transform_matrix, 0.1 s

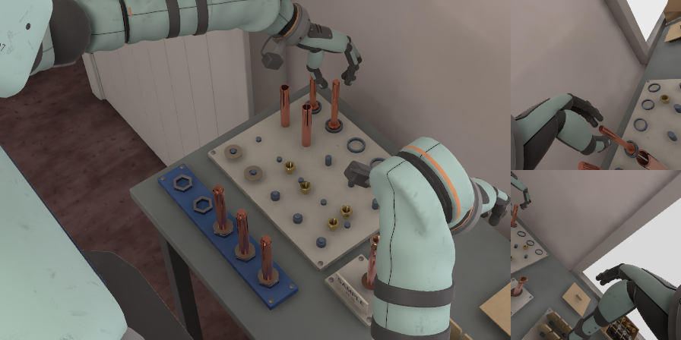R 449 -130 269, 0 0 -100, 100 0 0, 81, tips 13 -10 103, 18 89 104, 3 90 105. L 615 256 111, 8 -11 -99, -90 42 -12, 24, tips 13 -21 104, 20 -58 105, 5 -57 105. Base. Camera 2 -404 998, 35 52 -78, 80 -61 -4
right matrix: 0.001 1.000 -0.003 0.449 1.000 -0.001 -0.002 -0.130 -0.002 -0.003 -1.000 0.269; gripper: 0.081; thumb: 0.013 -0.010 0.103; index: 0.018 0.089 0.104; middle: 0.003 0.090 0.105
left matrix: -0.434 -0.897 0.079 0.615 -0.898 0.424 -0.114 0.256 0.069 -0.121 -0.990 0.111; gripper: 0.024; thumb: 0.013 -0.021 0.104; index: 0.020 -0.058 0.105; middle: 0.005 -0.057 0.105
base: 0.000 0.000 0.000

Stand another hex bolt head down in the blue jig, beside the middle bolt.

left matrix: -0.433 -0.898 0.079 0.614 -0.899 0.424 -0.113 0.256 0.068 -0.120 -0.990 0.094; thumb: 0.013 -0.022 0.104
